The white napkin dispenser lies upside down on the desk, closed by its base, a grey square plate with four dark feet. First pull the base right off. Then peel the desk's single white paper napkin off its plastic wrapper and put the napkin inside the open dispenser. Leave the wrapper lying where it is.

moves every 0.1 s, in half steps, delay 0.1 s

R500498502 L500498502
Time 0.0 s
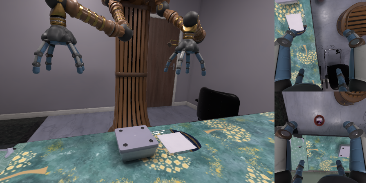C514 R413514400500600499590499457196t500390679i609500679m500609679r391500679e476457482 L569515442497600497416499555196t500610679i610500679m500390679r390500679e623449535

Rt500498499i503500499m500503499r497500499
Rt500490494i510500495m500510495r490500495
Rt500480487i520500489m500520489r480500489
Rt500477483i524500485m500524485r476500485
Rt500483486i520500487m500520487r480500487
Rt500491492
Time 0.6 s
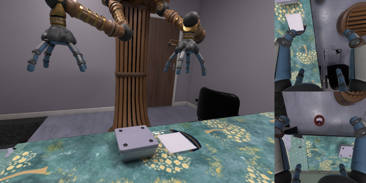C514 R413514400500600499590499457196t500366662i633500666m500633666r367500666e476457482 L569515442497600497416499555196t500610679i610500679m500390679r390500679e623449535

hold
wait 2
Lt500502499i502500499m500498499r498500499
Lt500510494i510500495m500490495r490500495
Lt500519488i520500489m500480489r480500489
Lt500523483i524500485m500476485r476500485
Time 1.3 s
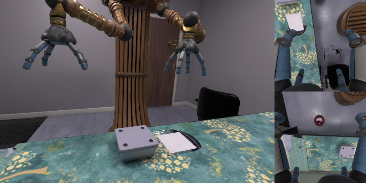C514 R413514400500600499590499457196t500363659i638500662m500638662r362500662e476457482 L569515442497600497416499555196t500616675i615500676m500385676r385500676e623449535

Lt500518486i520500487m500480487r480500487
Lt500510491
Lt500503496
Lt500500499
Rt500502501 Lt500497503i500500499m500500499r500500499
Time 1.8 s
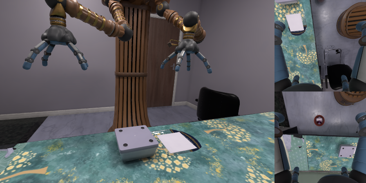C514 R413514400500600499590499457196t500363659i638500662m500638662r362500662e476457482 L569515442497600497416499555196t500637659i638500662m500362662r362500662e623449535

R510496501498492504500t500506504i494500502m500494502r506500502 L496496498497498506500t500491508i493500503m500507503r507500503
R525492497495478511500 L491494491494496513500t500488510i487500507m500513507r513500507
R537490494494470517500t500504503i495500502m500495502r505500502 L487492487492496517500t500489509i487500508m500513508r513500508
R539490490494470517500i498500502m500498502r502500502 L488492485490496517500t500491507i488500508m500512508r512500508
R539492492494470517500t500505503i492500505m500492505r508500505 L486492482490494519500t500498501i495500502m500505502r505500502
